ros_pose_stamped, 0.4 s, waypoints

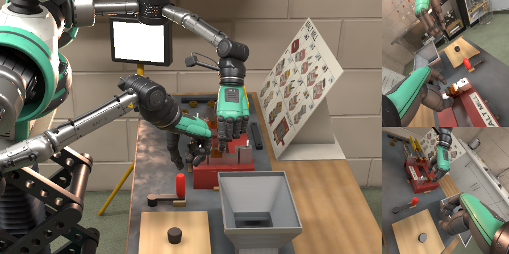R 415 -270 202, 0 0 -100, 82 57 0, 18, tips 15 31 124, 23 63 125, 6 64 125, -10 40 66, -21 39 60. L 504 -73 133, -8 0 -100, 1 100 0, 23, tips 15 -20 124, 15 -74 126, 7 -44 74, -10 -40 66, -21 -39 60. Base. Camera 385 -1299 858, 3 87 -49, 100 -4 0
right_pose: {position: {x: 0.4147, y: -0.2699, z: 0.2024}, orientation: {x: -0.466, y: -0.885, z: 0.000, w: 0.002}}
right_gripper: {position: 0.0178}
right_thumb: {thumb_x: 0.0152, thumb_y: 0.0308, thumb_z: 0.1243}
right_index: {index_x: 0.0234, index_y: 0.0634, index_z: 0.1250}
right_middle: {middle_x: 0.0057, middle_y: 0.0637, middle_z: 0.1250}
right_ring: {ring_x: -0.0101, ring_y: 0.0402, ring_z: 0.0659}
right_little: {little_x: -0.0211, little_y: 0.0388, little_z: 0.0595}
left_pose: {position: {x: 0.5041, y: -0.0734, z: 0.1332}, orientation: {x: -0.003, y: -0.999, z: -0.002, w: 0.043}}
left_gripper: {position: 0.0233}
left_thumb: {thumb_x: 0.0148, thumb_y: -0.0204, thumb_z: 0.1243}
left_index: {index_x: 0.0153, index_y: -0.0739, index_z: 0.1256}
left_middle: {middle_x: 0.0066, middle_y: -0.0435, middle_z: 0.0738}
left_ring: {ring_x: -0.0096, ring_y: -0.0403, ring_z: 0.0663}
left_little: {little_x: -0.0210, little_y: -0.0392, little_z: 0.0595}
base: {forward: 0.0000, left: 0.0000, turn_left: 0.000}

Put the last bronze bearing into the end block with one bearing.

right_pose: {position: {x: 0.4146, y: -0.2696, z: 0.2029}, orientation: {x: -0.466, y: -0.885, z: 0.000, w: 0.002}}
right_gripper: {position: 0.0183}
right_thumb: {thumb_x: 0.0152, thumb_y: 0.0313, thumb_z: 0.1243}
right_ring: {ring_x: -0.0102, ring_y: 0.0402, ring_z: 0.0660}
right_little: {little_x: -0.0216, little_y: 0.0387, little_z: 0.0599}
left_pose: {position: {x: 0.5179, y: -0.0145, z: 0.1913}, orientation: {x: -0.003, y: -0.999, z: -0.002, w: 0.040}}
left_gripper: {position: 0.0237}
left_thumb: {thumb_x: 0.0151, thumb_y: -0.0204, thumb_z: 0.1244}
left_index: {index_x: 0.0153, index_y: -0.0742, index_z: 0.1256}
left_middle: {middle_x: 0.0066, middle_y: -0.0435, middle_z: 0.0739}
left_ring: {ring_x: -0.0096, ring_y: -0.0399, ring_z: 0.0658}
left_little: {little_x: -0.0208, little_y: -0.0393, little_z: 0.0596}
